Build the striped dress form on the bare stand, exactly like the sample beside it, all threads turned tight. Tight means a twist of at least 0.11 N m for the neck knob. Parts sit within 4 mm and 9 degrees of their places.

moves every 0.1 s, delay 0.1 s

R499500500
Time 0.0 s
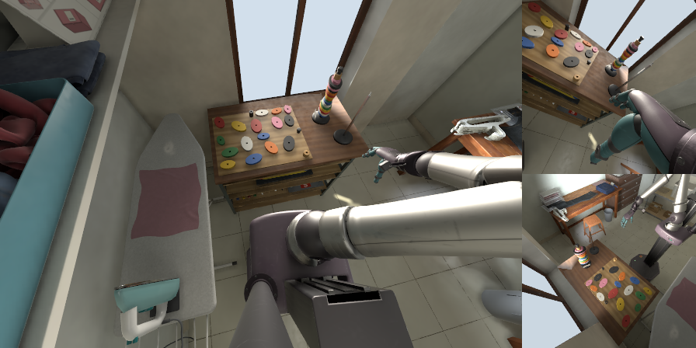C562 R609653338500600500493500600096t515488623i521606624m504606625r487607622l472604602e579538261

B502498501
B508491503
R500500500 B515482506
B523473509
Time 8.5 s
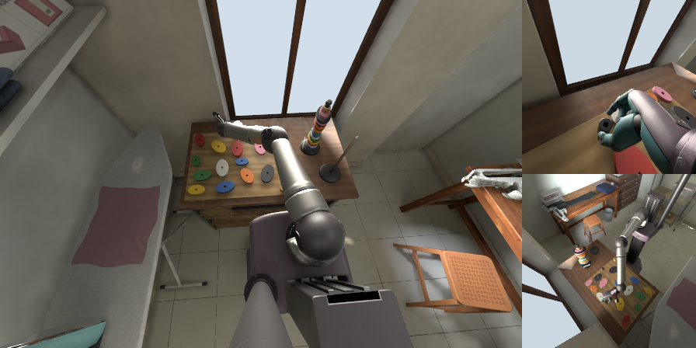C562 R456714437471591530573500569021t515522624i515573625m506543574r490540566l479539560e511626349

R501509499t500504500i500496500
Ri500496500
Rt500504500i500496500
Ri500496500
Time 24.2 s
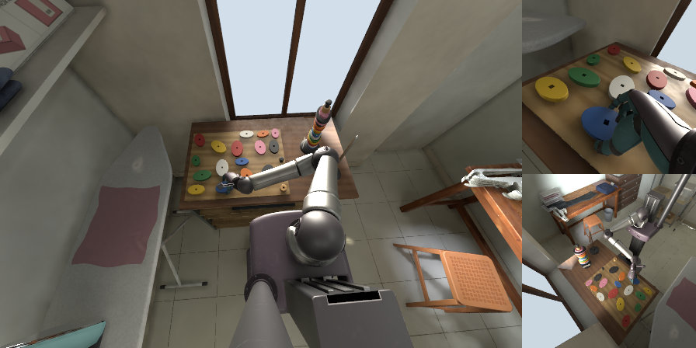C562 R449723346460591487468500595044t515506624i515587626m506544574r490540566l478539560e562646342

Rt500503500i500497500
Rt500510500i500491500m500500498r500501498l501500498
Rt501517499i501484499m500500497r500500497
Rt500518499i501483499m500500497l501500497
Rt501519498i502482498m500500497r500500497l501500497
R501498500m500500497r500500497
R506487501i501482498m500500497r500500497l500500498
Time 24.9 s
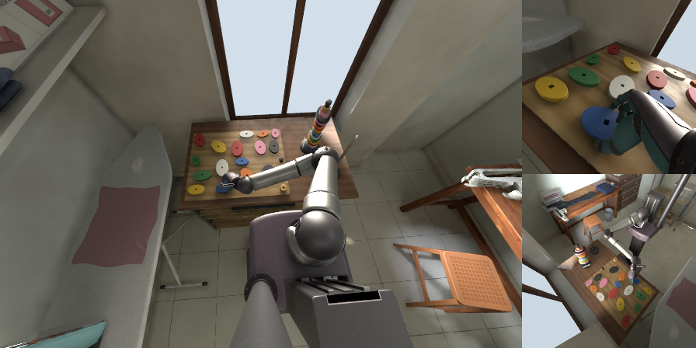C562 R449723347460591487468500595041t515508624i515585626m506544570r490540562l479539557e562646342

R513474503m500500497r500500497l500500498
R527461506e529467500
R540455509500501500500m500500497r500501497l500501498
R551455511500502500500
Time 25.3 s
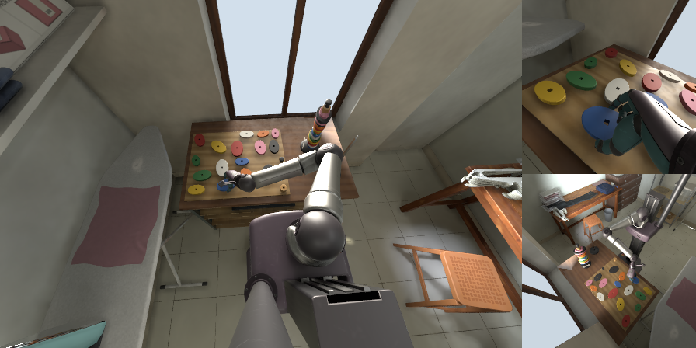C562 R452716348460591487469500595041t515508624i515584625m506544567r491540559l479539554e566641342

R557457513500502500500m500500497r499501498l500501498e555449481
R560461513500503500500
R561463514
R561464513500503500500t500518499m500501499r500502499l500501499
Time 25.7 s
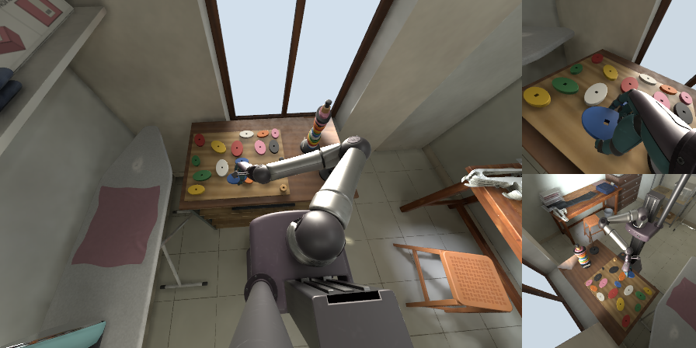C562 R472700353460591488472500596041t515508624i515584625m506544563r490541557l479540552e588620335

R561464513e544438459
R561464511500503500500
R562463511500503500500
R562463510500503500500
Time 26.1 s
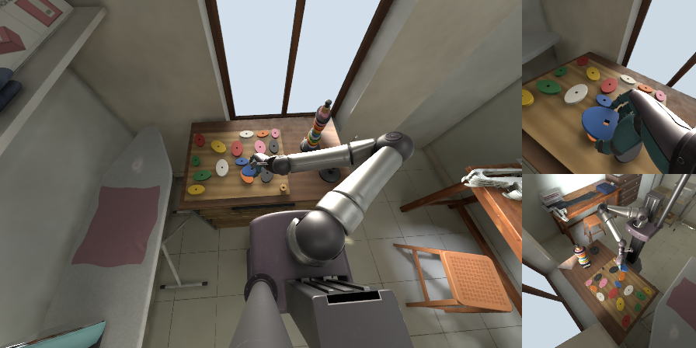C562 R490690357459591489474500597042t514508624i515584625m506545563r490543556l478541551e598605325

R561463509499503500500
R561463508500503500500
R561463508500504500500
R562463507500504500500
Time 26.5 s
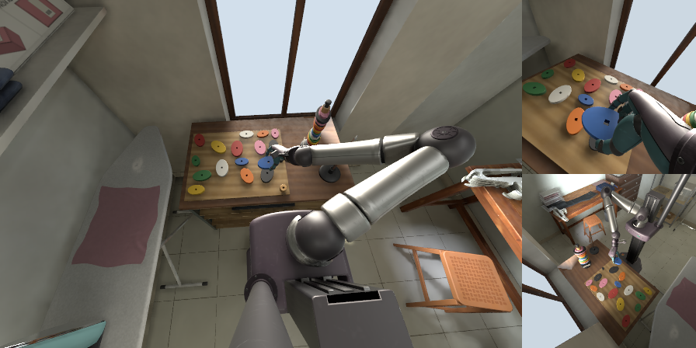C562 R513677361459591491478500598042t514508624i515584625m506545563r490543556l478541551e603574303

R562462506500504500500
R561462505500504500500
R561462504500504500500e458443465
R560461504500503500500e457452471
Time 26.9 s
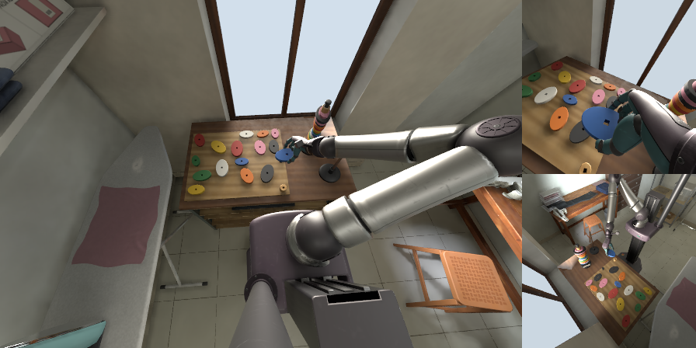C562 R531666363459591493482500598042t514508624i515584625m506545563r490543556l478541551e596557291

R560460504500503500500
R560460504500503500500
R560460504499504500500
R560461503
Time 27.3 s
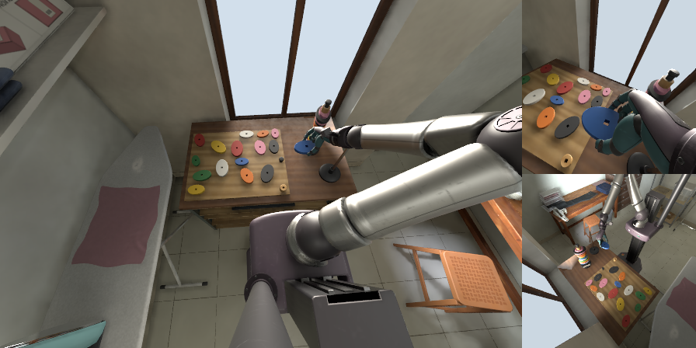C562 R551653365459591495486500599042t514508624i515584625m506545563r490543556l478541551e583542282

R561462503500503500500
R563466504500503500500
R565472505500503500500
R568482506500503500500
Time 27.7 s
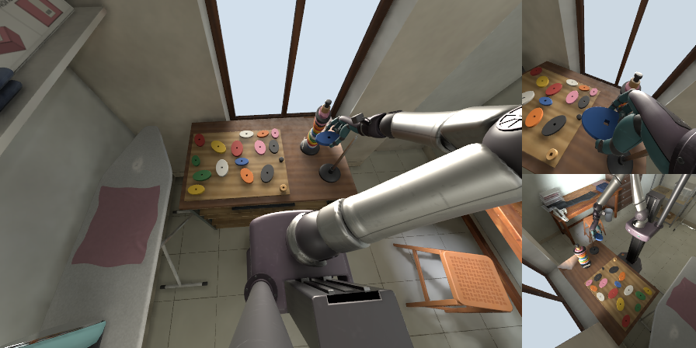C562 R574639367458591496490500600042t514508624i515584625m506545563r490543556l478541551e578538278

R567492507
R558501506500502500500
R545506505
R527506503500501500500
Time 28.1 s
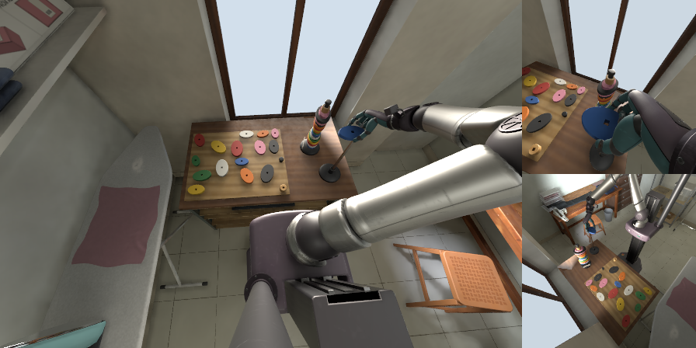C562 R593636369458591497493500600042t514508624i515584625m506545563r490543556l478541551e583542280

hold
hold
hold
hold
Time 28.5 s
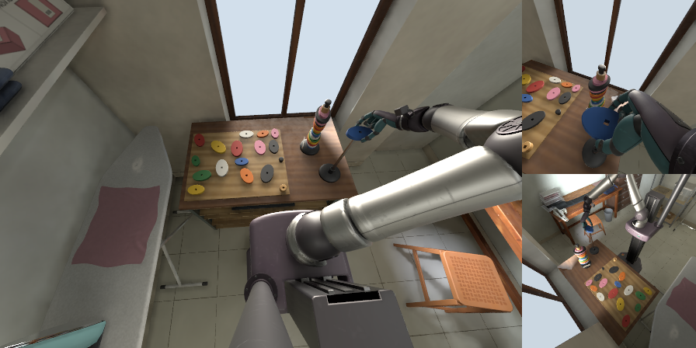C562 R600638370458591497493500600042t514508624i515584625m506545563r490543556l478541551e587545281

hold
hold
R498499499
hold
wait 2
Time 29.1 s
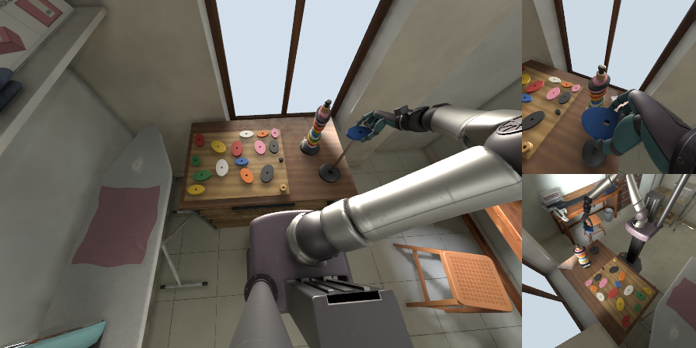C562 R600638370458591497494500600042t514508624i515584625m506545563r490543556l478541551e587545281

R498505499
R498512499
R498519499500499500500
R499524499
R499532499
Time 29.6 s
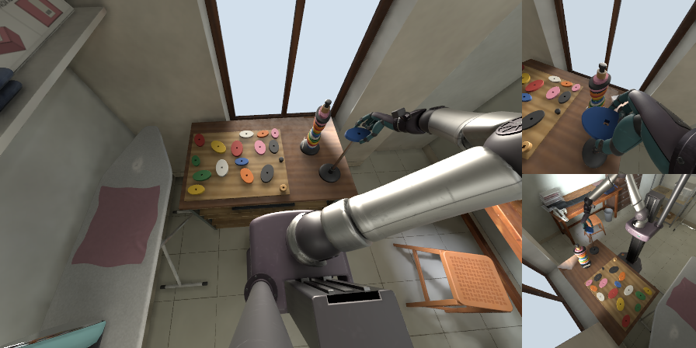C562 R599641370458591497493500600042t514508624i515584625m506545563r490543556l478541551e589547282

R499542499
R499553499
R499562499
R499567499
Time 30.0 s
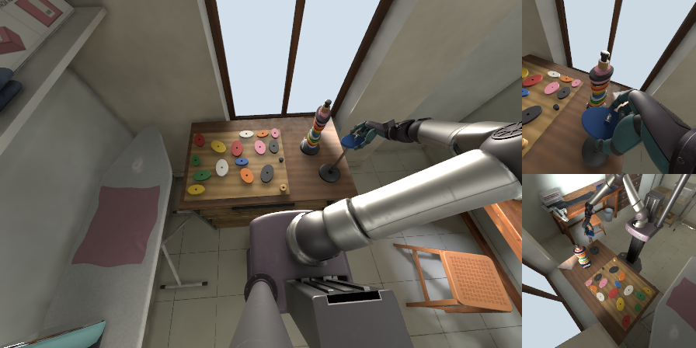C562 R599654370458591497493500600042t514508624i515584625m506545563r490543556l478541551e595553284

R499568499
R499568499
R499568499
R499568499
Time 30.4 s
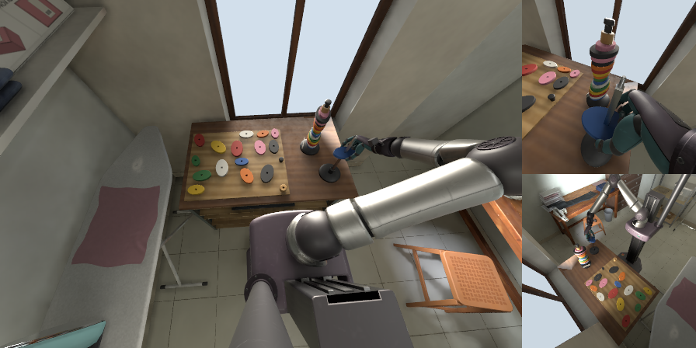C562 R599677370458590497493500600042t514508624i515584625m506545563r490543556l478541551e605567288

R499567498
R499559498
R499550498
R498537499
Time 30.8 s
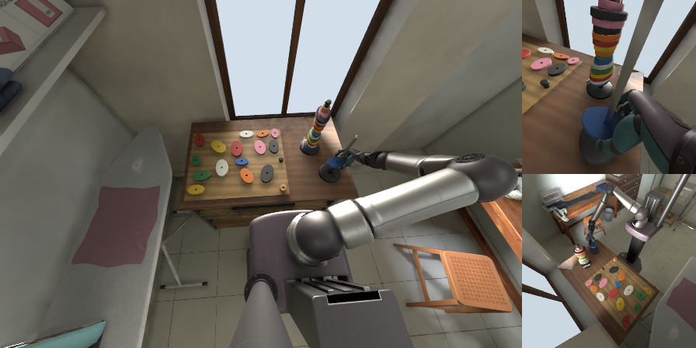C562 R599701370457590497492500600042t514508624i515584625m506545563r490543556l478541551e614589291

R499526499
R499514499
R499506499
hold
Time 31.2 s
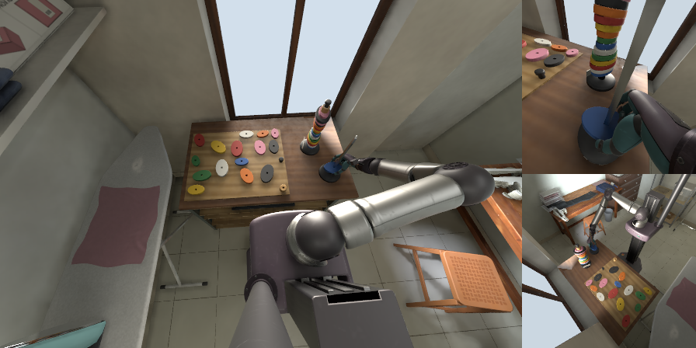C562 R599710370458591497493500600042t514508624i515584625m506545563r490543556l478541551e615595292

hold
hold
R499500499t501509500i501491500
R500498499t501500500i500499500
R506488497t500498500i500502500
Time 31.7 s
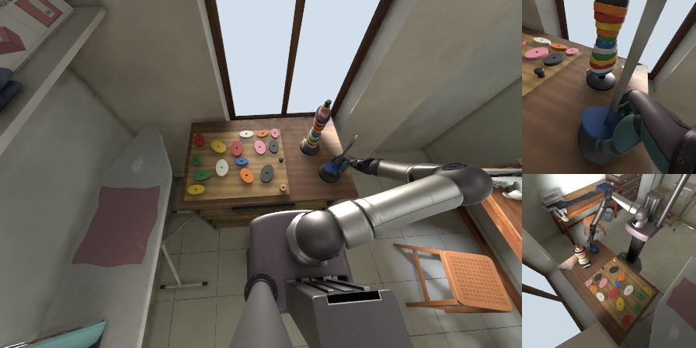C562 R599710370458591497493500600042t514508624i515584625m506545563r490543556l478541551e615595292

R514476493500499500500t500496500i500504500
R524467484500497500500t500490500i500511500m500499503r500499502l500499501
R530466473500494500500i500512500m500499507r500497503l501497503
R523473462500490500500t500494500i500508500m500498507r500498506l501498505
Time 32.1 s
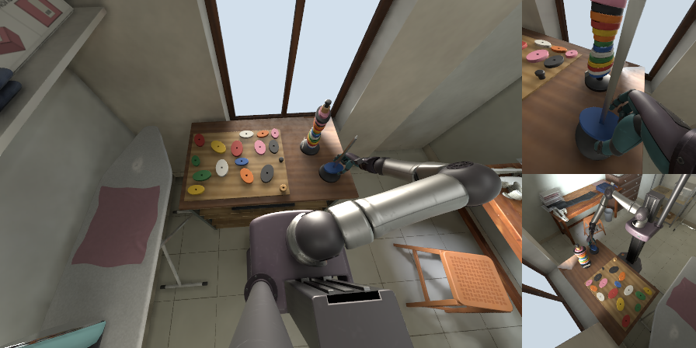C562 R604703367458591496491500600054t515500625i515593626m506544564r490542557l478541552e614588289

R511483453500487500500i500501500m500500506r500499504
R493493451500486500500m500500505l500500502
R478500454500485500500r500500502l500500502
R460505465500483500500
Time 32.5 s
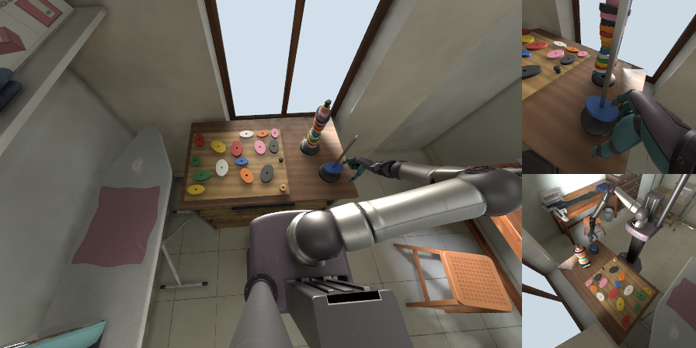C562 R608698355459591491479500598059t515496624i515597626m506543572r490540561l479539556e614584283

R445506478500481500500m500500501r500500502
R435506492500481500500r500500502l501500502
R430506502500481500500r500500502e493496527
R429505509499483500500r500500502
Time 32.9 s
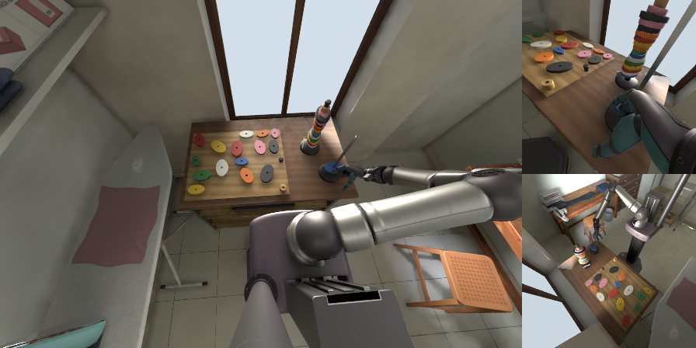C562 R590700346462591483458500591059t515496625i515597626m506543574r490540564l479539558e613582284

R429505514499483500500r500500502l500500501
R429504517500484500500
R429504519500485500500
R429503519500485500500
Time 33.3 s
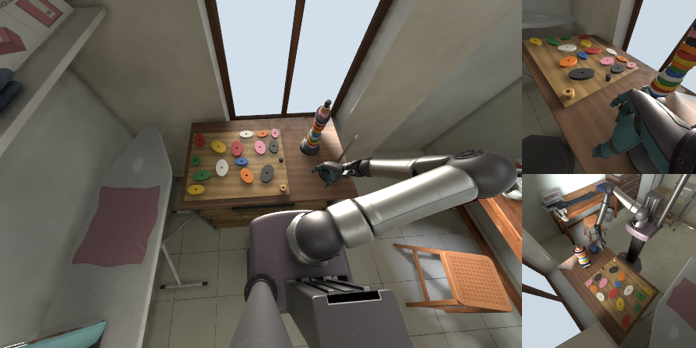C562 R567702350466591475441500581059t515496625i515597626m506543574r490540566l479539560e610583297

R430503519500485500500
R430503519500485500500
R430503519501485500500
R430504517501484500500
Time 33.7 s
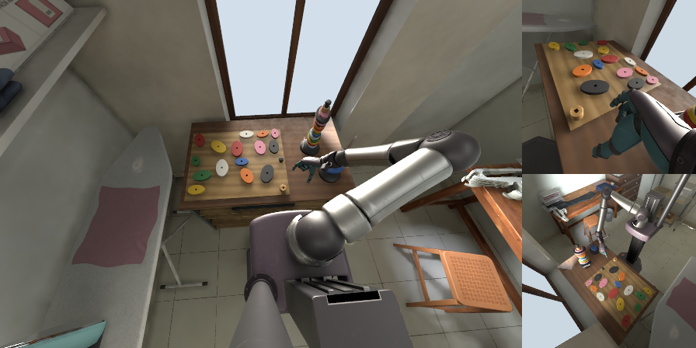C562 R545703356471591469428501569059t515497625i515597626m506543574r490540566l479539560e602585313

R430504517501484500500
R429503516500484501500
R429503516500484501500
R429503514500483500500
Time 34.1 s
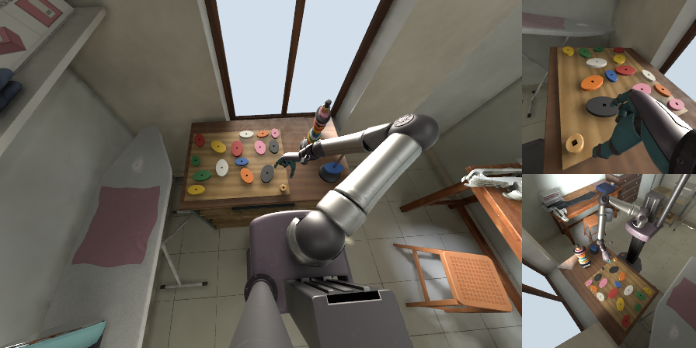C562 R522705362477591465416500555059t515497625i515597626m506543574r490540566l479539560e589589329

R429503514500483500500e443510543
R429503514500483500500e438510540
R428503513500483500500
R429503513501483500500
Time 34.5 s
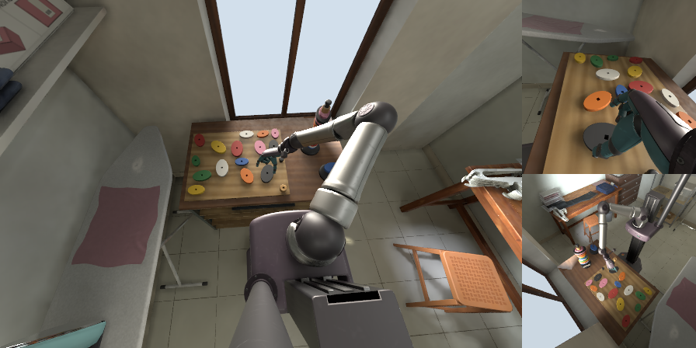C562 R502706366484590461408500539059t515497625i515597626m506543574r490540566l479539560e575591340

R429503512501482500500
R429504511501482500500
R429505511500482500500
R429507510500483500500
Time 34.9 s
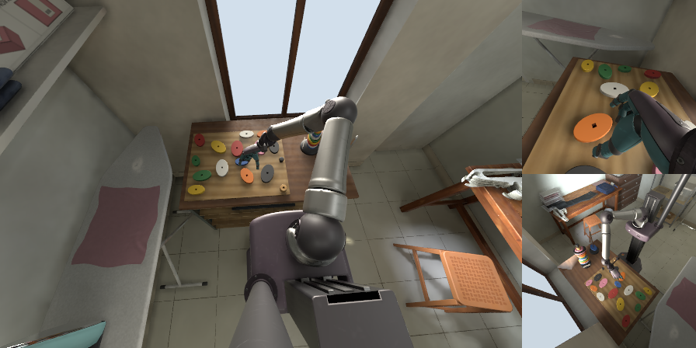C562 R478707371492591458402501520059t515497625i515597626m506543574r490540566l479539560e553596349

R430508511500483501500
R431511510501483501500
R435514510501484501500
R448518507501487500500
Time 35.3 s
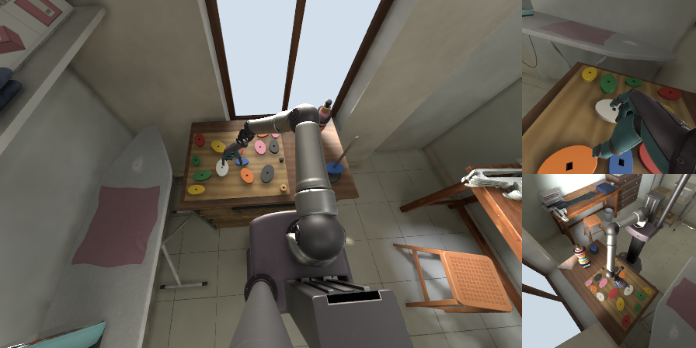C562 R455710374500590457400500500059t515497625i515597626m506543574r490540566l479539560e530607353

R464519505500491500500
R481514503500495500500
hold
R499502500
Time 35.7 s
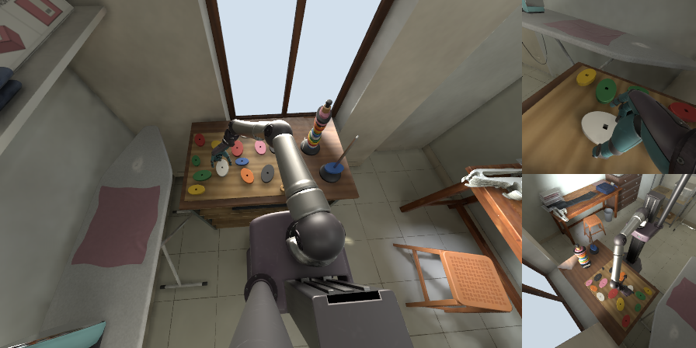C562 R441716377506590458401500487059t515497625i515597626m506543574r490540566l479539560e512622350

hold
hold
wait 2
R502499499
R503499499
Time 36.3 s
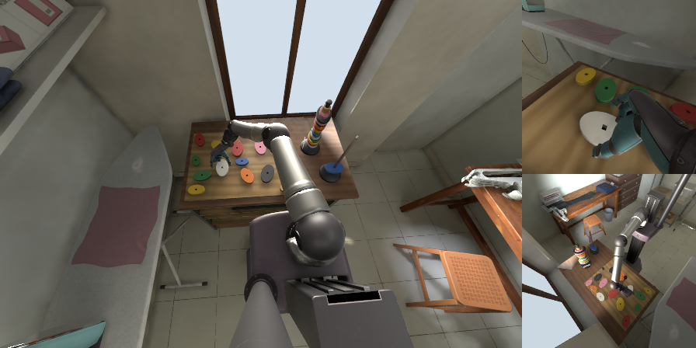C562 R440717377506590458401500486059t515497625i515597626m506543574r490540566l479539560e512622350

hold
hold
hold
hold
R501508499501499500500t500504500i500496500
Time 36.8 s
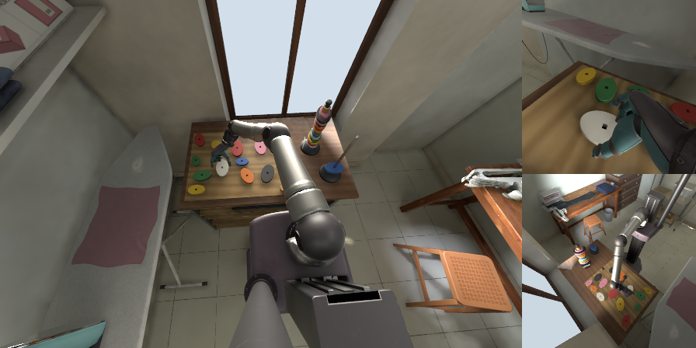C562 R441717377506590458401500486059t515497625i515597626m506543574r490540566l479539560e512622350

R502516499501498500500
R502519499t500504500i500496500
R502514500t500504500i500496500
R501508500t500504500i500496500
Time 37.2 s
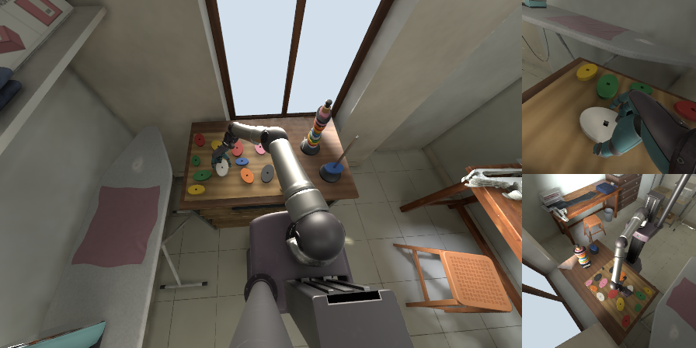C562 R441721377507591458401500485052t515501625i515592626m506543574r490540566l479539560e511626349

Rt500504500i500496500
Rt500504500i500496500
Rt500504500i500496500
Rt500499500i501500500
Rt500506500i500494500m500500499r500500499l500500499
Rt500513500i501487500m500500497r500500497l500500498
Rt500519499i501482499l501500497
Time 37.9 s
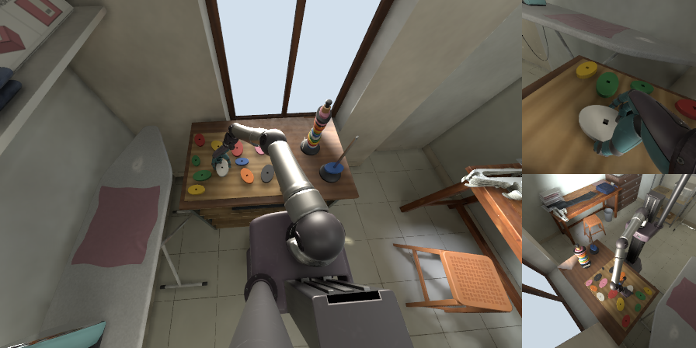C562 R441723377507591459401500485046t515504624i515588625m506543573r490540566l479539559e510628348

Rm500500497r500500497
R503498498t500519499i501481499m500500497r500500497l501501497
R509489498500502500500m500500497r500500497
R518478498500504500500t501519499m500500497r500500497l500500498
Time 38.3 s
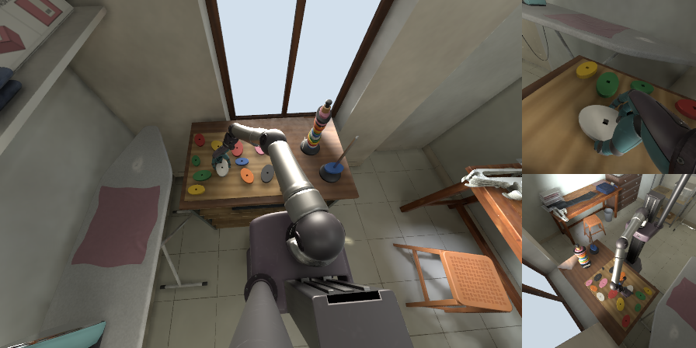C562 R441723377507591459401501485045t515506624i515587625m506543570r490540562l479539556e510628348

R534470499500508501500m500500497r500500497l500500498
R550468498500512501500
R563472497500514500500m500500497r500501497l500501498
R568476496500516500500
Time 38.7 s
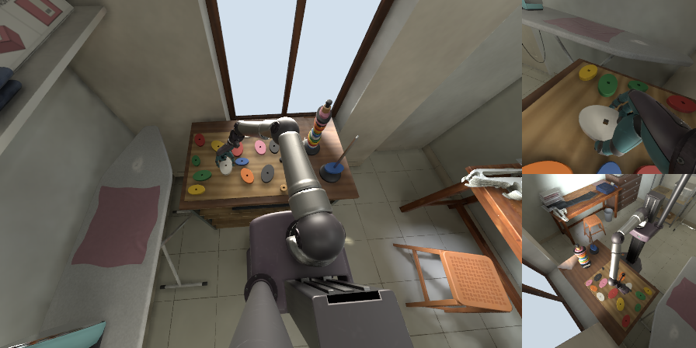C562 R450715377503591458400500492044t515506624i515587625m506543566r491540559l479539553e523615352

R570481495499516500500
R571483495499517500500m500501498r499501499l500501499
R571483495499517500500
R570481496500517500500
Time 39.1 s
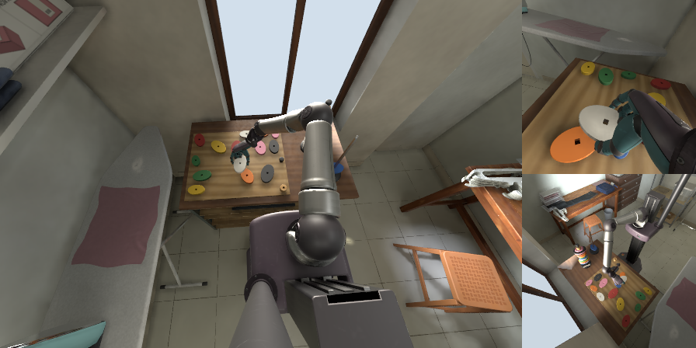C562 R475708376495591458401500513045t515506624i515587625m506544563r490541557l478541552e551599350

R569478496500518500500m500501500r500502499l500501499
R568475496500518500500
R566471496500519500500
R564468497500519500500
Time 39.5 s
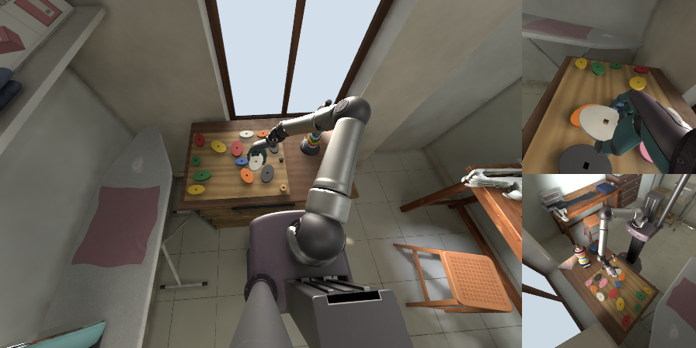C562 R494702375487591460405500531045t515506624i515587625m506545563r490543556l478542551e566591344

R562465497500519500500
R561462497499520500500
R559459497499520500500e528460457
R558457497499520500500
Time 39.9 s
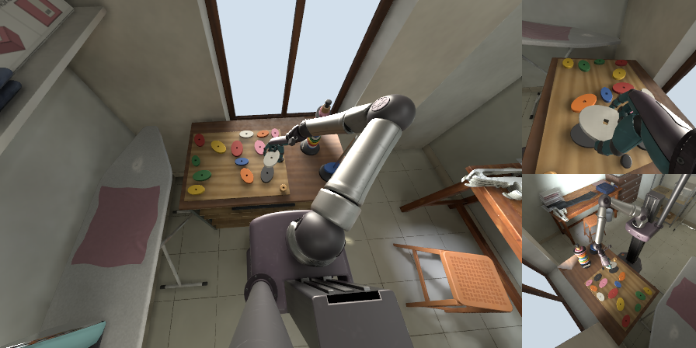C562 R515691375478591464414500551045t515506624i515587625m506545563r490543556l478542551e581579331

R556456497500520500500
R555455498500520500500
R554454498500521500500
R554453497500521500500
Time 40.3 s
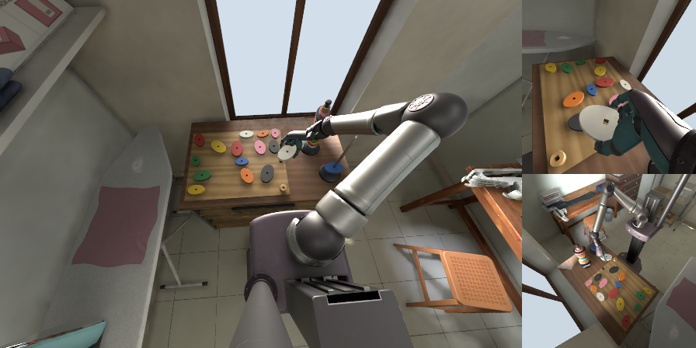C562 R533676374470591470429500570045t515506624i515587625m506545563r490543556l478542551e588566316

R553453496500521500500
R553453496500520500500
R553453496499520500500
R553453496499520500500
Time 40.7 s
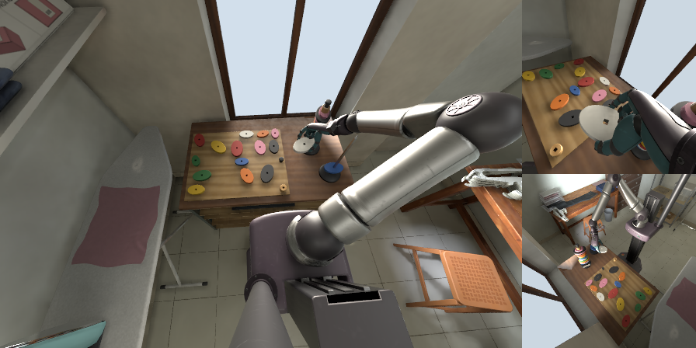C562 R551661374464591478447500585045t515506624i515587625m506545563r490543556l478542551e589554300

R553453495500520500500
R553454494500520500500
R556458493500520500500
R559463493500519500500
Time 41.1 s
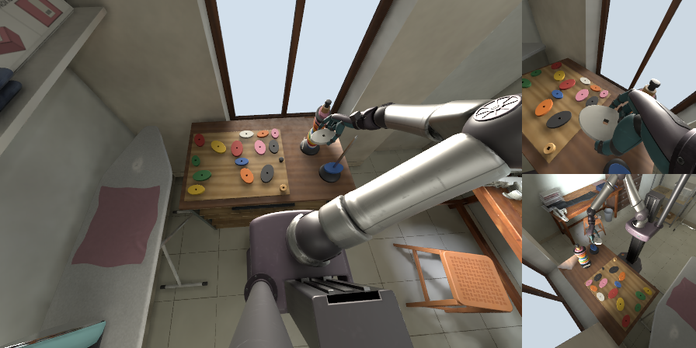C562 R571644373460591488471500596045t515506624i515587625m506545563r490543556l478542551e583543286

R562475492500517500500t503519499
R563487491500514500500
R555499491500510500500
R543506492
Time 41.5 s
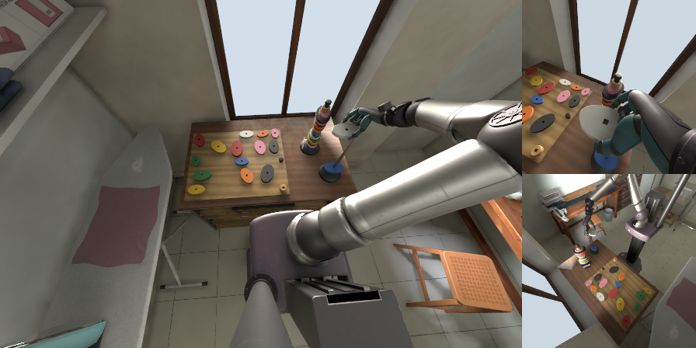C562 R589636372458591495488500599045t516506624i515587625m506545563r490543556l478542551e583542282

R525506494
R511504496500501500500
hold
Rt500519499
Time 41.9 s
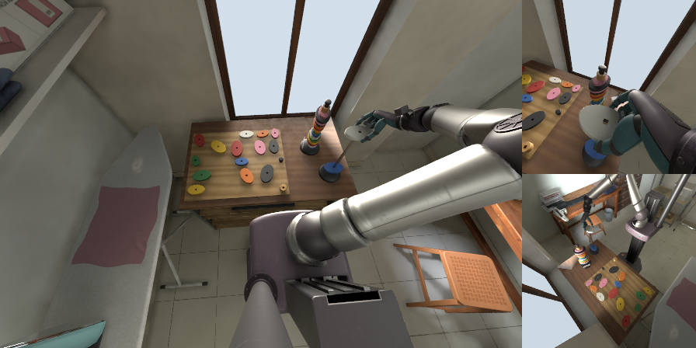C562 R600638370458591497493500600045t516506624i515587625m506545563r490543556l478542551e586545282

R499499499
hold
hold
hold
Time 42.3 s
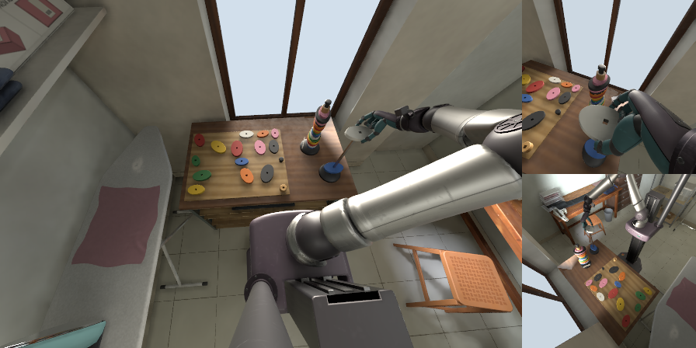C562 R600638370458591497494500600045t516506624i515587625m506545563r490543556l478542551e587545282

R498499500
R497499500
hold
hold
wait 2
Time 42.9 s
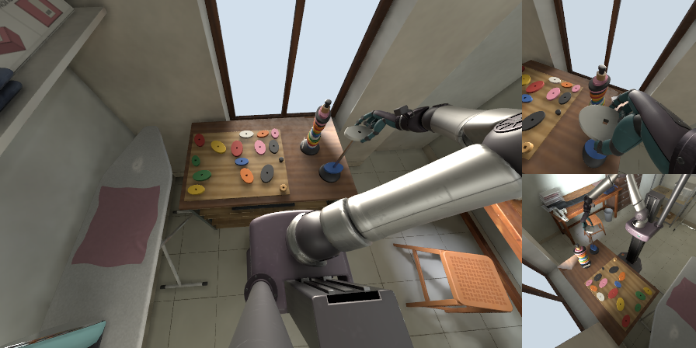C562 R599638370458591497494500600045t516506624i515587625m506545563r490543556l478542551e586545282

R500503499500499499500
R501507499500499498500
R501514499
R500519499500499499500
R499526499
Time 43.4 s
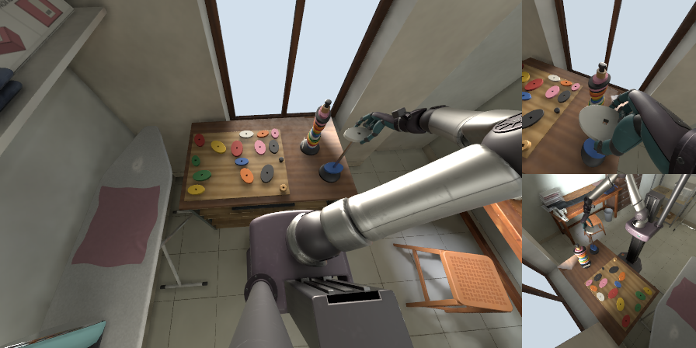C562 R600642370459591497493500600045t516506624i515587625m506545563r490543556l478542551e588546283

R499533499
R499545499
R500556499
R500564499
